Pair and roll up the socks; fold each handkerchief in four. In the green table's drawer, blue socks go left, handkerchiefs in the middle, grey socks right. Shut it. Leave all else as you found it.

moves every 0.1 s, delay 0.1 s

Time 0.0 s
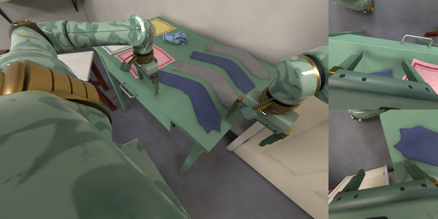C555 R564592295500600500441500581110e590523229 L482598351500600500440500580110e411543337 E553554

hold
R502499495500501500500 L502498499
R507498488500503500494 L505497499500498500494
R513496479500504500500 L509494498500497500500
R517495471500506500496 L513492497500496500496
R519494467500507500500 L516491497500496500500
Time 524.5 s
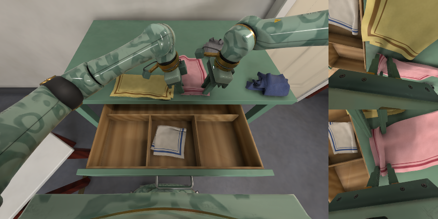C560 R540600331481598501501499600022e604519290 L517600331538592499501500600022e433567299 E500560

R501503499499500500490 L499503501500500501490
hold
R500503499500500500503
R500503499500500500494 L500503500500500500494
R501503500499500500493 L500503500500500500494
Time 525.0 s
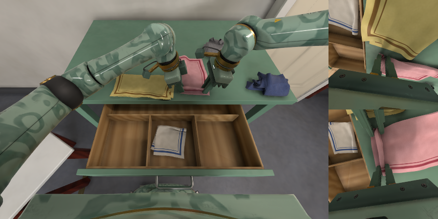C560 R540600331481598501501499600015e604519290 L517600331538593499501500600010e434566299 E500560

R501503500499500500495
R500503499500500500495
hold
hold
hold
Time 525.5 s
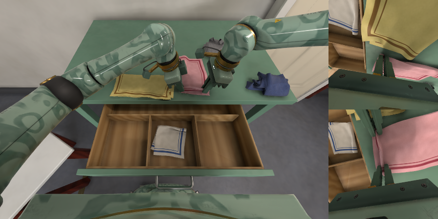C560 R540600331480598501501499600008e605519290 L518600331538592499501500600005e434566299 E500560

R501503499
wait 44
R501499500 L500499501
R501495500 L500495502
R500488502 L500487502501499501495
R500481503 L499480502
R500477503 L500476503500500500500
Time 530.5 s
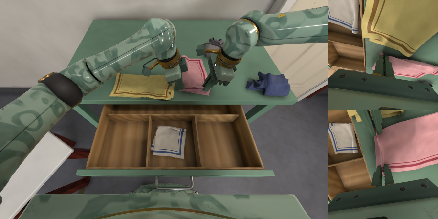C560 R540596331480598500501500600008e605517289 L517595332537593500500500600003e434563300 E500560

R499476504 L500475504
R498474506499500499500 L499472505499500500500
R497470506498500499500 L497469506498500500500
R495466507497500500500 L494466507498500500500
R493465508 L492464508498500500500
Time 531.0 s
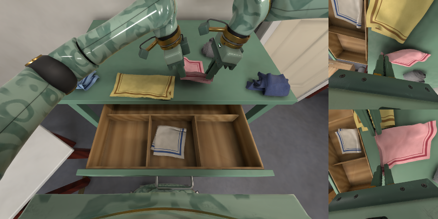C560 R539580334481598498501502600008e602510288 L516580335537593498500502600003e435552303 E500560

R492465507498500500500 L492464506497500500500
R492464505498500499500 L492464505
R493466502497500499500 L492465502498500500500
R492466500497500500500e487483499 L491466500497500500500
R492467498497500500500e488482497 L491468498497500501500
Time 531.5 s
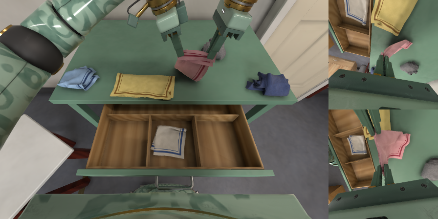C560 R534561337481598493501507600008e596502288 L512561337538592494500507600003e434538305 E500560

R493469496497500500500 L492469496497500501500
R494475496 L494474496497500500500
R496482497499500500500 L495481496
R498491498 L497491498
L499497499
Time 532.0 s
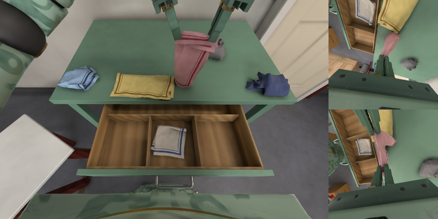C560 R532550335480598490501510600008e592497287 L509549336538592490500510599003e433530305 E500560

hold
hold
hold
hold
hold
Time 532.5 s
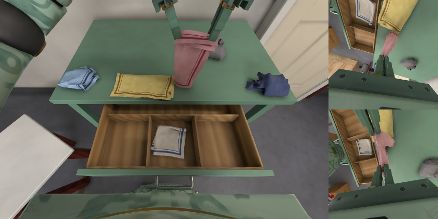C560 R532550335480598490501510599008e592497287 L509549335538592490500510599003e433530305 E500560

hold
R500499499
hold
hold
hold
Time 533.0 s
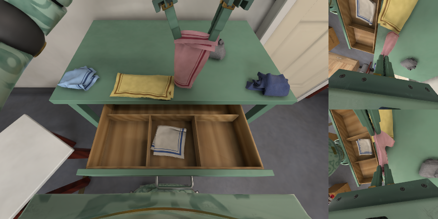C560 R531550335480598490501510599008e592497287 L509549335538592490501510599003e433530305 E500560

R503505497501500499500 L502504497502500500500
R505510494504500500500 L504510495504500500500
R507516491507500500500 L507516492507500500500e497518501
R508520489509500500500 L508520489509500500500
R507523488509500500500 L507523487509500500500
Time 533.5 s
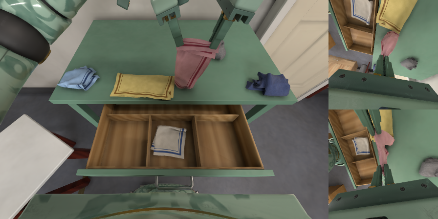C560 R534555333481598498501503600008e596498285 L511555333537593497501503600003e432534305 E500560

R504522486509499500500 L504522486509500500500
R502522484508499500500 L502522484508500500500
R500522483506500501500 L500523483506500500500
R499523481505500501500e510504494 L499524482505500500500
R499524481505500500500e509504495 L499524481505500500500
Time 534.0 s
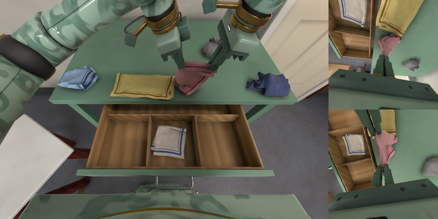C560 R535568325481597512501488599008e606502281 L513567325537592511500488599003e427544304 E500560

R499523480506500500500 L499523480505500500500
R499523481505500500500 L499523481505500500500
R498524482 L498524482
R496524482499500500500 L496525482499501500500e494521493
R494525482497500500500 L494525483496500500500e493521492
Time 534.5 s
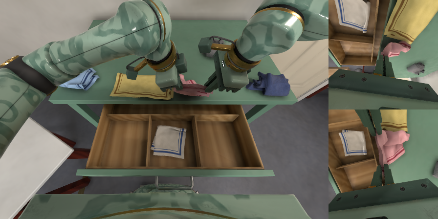C560 R534583314481596519501481598008e609507281 L512582315538591517501482598003e423557301 E500560

R493525483495500500500 L492525484496500500500e491519491
R491524483495500500500 L491525483496500500500e489518490
R490524483495500500500 L489525483495500500500e488518489
R489524483495500500500 L489524484495500501500e488517489
R489522484496500501500 L489522484495500501500
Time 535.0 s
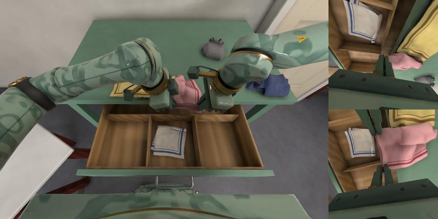C560 R529597306481598510501490600008e605513287 L507596306537592509501490599003e417567295 E500560

R488522484496500501500 L488522484496500500500
R487521484495500500500 L487522484496500500500
R487520484495500500500 L486521484495500500500
R487519483496500500500 L487519483495500500500
R488518482496500500500 L488518481495500500500
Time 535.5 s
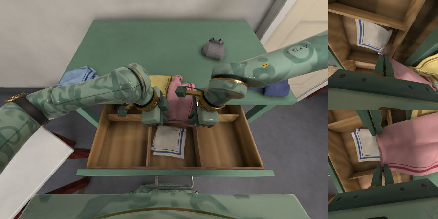C560 R522609297481598502501498600008e597521294 L500608298538593501500498600003e409574288 E500560

R489517481495500500500 L488517480495500500500
R489516480494500500500 L488517480495500500500
R490515478494500500500e487513508 L489516479494500501500
R492510476494500501500e490511505 L492511477493500501500
R495505476493500501500 L495506476492500500500
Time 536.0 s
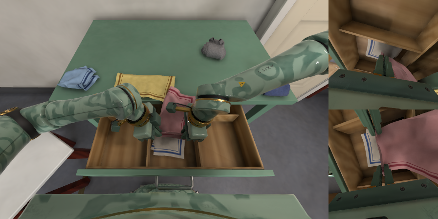C560 R517617286481598492501509600008e591529298 L494616287537592492500509600003e403579281 E500560

R498500474490500500500 L497500474490500500500
R500497473488500500500 L499497473489500500500
R502495473488500500500 L501494473488501500500
R502493474488499500500 L502493473487501500500e502502500
R502490476487499500500 L502490476487500500500e503502501
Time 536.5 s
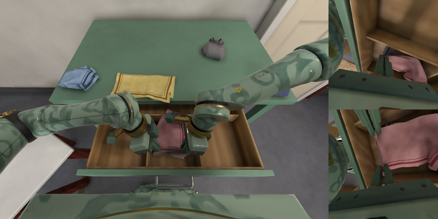C560 R517616272480594472501528596008e592532298 L494615273537589473501529596003e402579280 E500560

R502487478486500500500 L502488478486500500500
R503485481487500500500 L502485481486500500500
R503483483487500500500 L502483483487501500500
R503484486489500500500 L502484486490501500500
R502487491492500500500 L502487490492500501500
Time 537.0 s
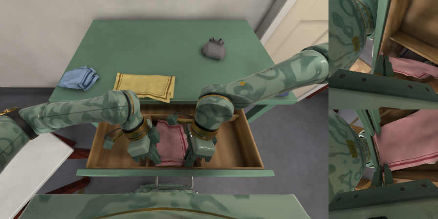C560 R518608262480585451501550587008e596534296 L495607263537580453501550587003e404578282 E500560

R502493495 L501493496
L500497499
hold
hold
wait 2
R500495503501500499500 L499495503501500500500
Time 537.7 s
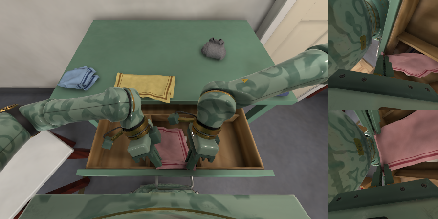C560 R518606261480583448500553585008e597534296 L496605262537579451500553585003e404577283 E500560

R500490507502500499500 L500490507502500500500
R500485512504500500500 L500485512504500500500
R501482516505500500500 L500482516505500500500
R501480518506499500500 L500480518505500500500
R500481519506499500500 L499481519506500500500
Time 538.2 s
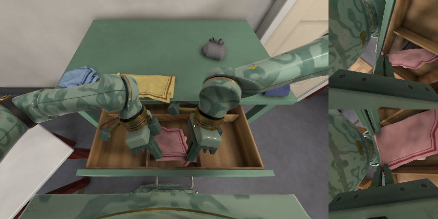C560 R518598268480587455500546589008e598527295 L496597269537582457500547588003e405570288 E500560

R500483521506500500500 L499482520506500500500
R500484521506500499500e500482497 L500483521506500500500
R501485522507500499500e500480496 L500484522507501500500
R501485523507500500500 L500484523507501500500e503487507
R500485523507500500500 L500485524506500500500
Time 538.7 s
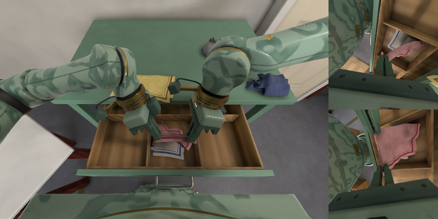C560 R518589280480592465500536593008e599518293 L496589281537587467501536593003e406561293 E500560

R500486524507500499500 L500486525506500500500
R500487524506500499500 L499486524507500500500
R500487524506500500500 L499486523507500500500
R500487524507500500500 L500487524507499500500
R500487525507500500500 L499487525507499500500
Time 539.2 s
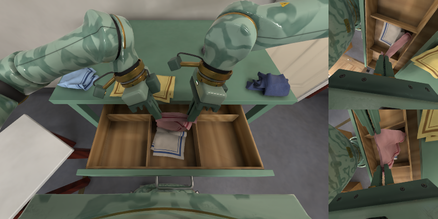C560 R518581293480595476501524597008e598512291 L496581294538590477501524597003e407554296 E500560

R499488525507500500500 L499488525507500500500
R499489525506500500500 L499488524506500500500
R500491520505500500500 L499491520505500501500e504496503
R500493514504500500500 L499493514504500500500e503498502
R500496507 L500497507
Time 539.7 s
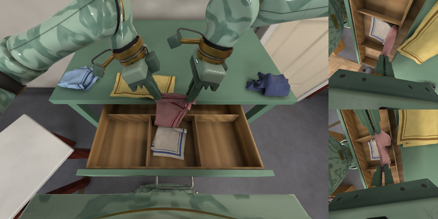C560 R518576304480597485501515599008e597509291 L495576305537592485501516599003e408550297 E500560

hold
hold
hold
hold
hold
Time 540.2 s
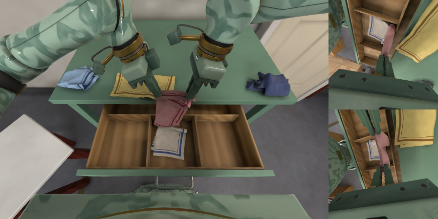C560 R518576306480597486501514599008e597509291 L495575306538592486501515599003e408550297 E500560

hold
hold
hold
hold
hold
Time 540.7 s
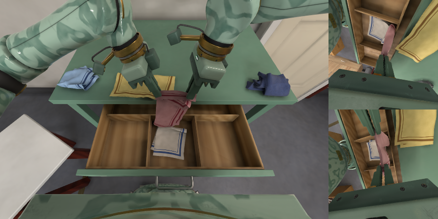C560 R518576306480597486501514599008e597509291 L495575306538592486501515599003e408550297 E500560

R501502498 L500501498
R501505496 L500504496
R500508493499500500500 L500508494
R500510491 L500511491499500501500
R501512488498500500500 L500512488498500501500
R501513486497500500500 L500513486497500500500
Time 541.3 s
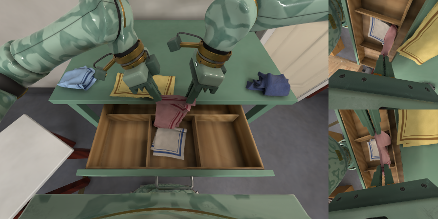C560 R518580303480597485501515599008e597511291 L496579303537592485501516599003e408553296 E500560

R501514483496500500500 L500514483496500500500
R501515481495500500500e500507502 L500515482495500500500
R501515480495500500500 L500515480495500500500
R500515479495500500500 L500515479495500500500
R500515479495500500500 L500515480496500500500
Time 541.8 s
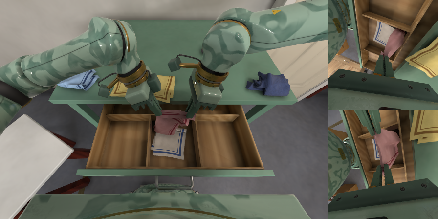C560 R518588293480595477501523597008e598516293 L496588294537590478500524597003e406560294 E500560

R501515480495500500500 L500516480495500500500
R500516480495500500500 L500516480495500500500
R500516480495500500500 L499515481495500500500e499517491
R500515480495500500500 L499515480495500500500
R500515481495500500500 L500516481495500500500
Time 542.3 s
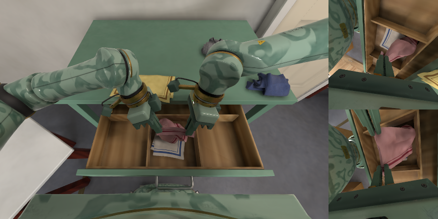C560 R518598283480593468501532595008e597523295 L496597283537588470500532595003e405568289 E500560

R500515481495500500500 L500515481494500500500
R500514481494500500500 L500515481494500500500
R500513482494500500500 L499513481495500500500
R500512482495500500500 L499512482495500500500
R500511483495500500500 L500512483495500500500
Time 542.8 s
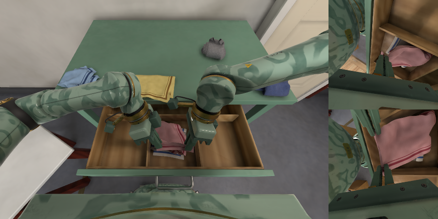C560 R518606273480589459501542591008e596531296 L496605273537584461500542591003e404575285 E500560

R501510483495500500500 L500511484495501500500
R501508487496500500500 L500507487496500500500
R500505490497500500500 L500505490497500500500
R500502495
L499501498499500501500
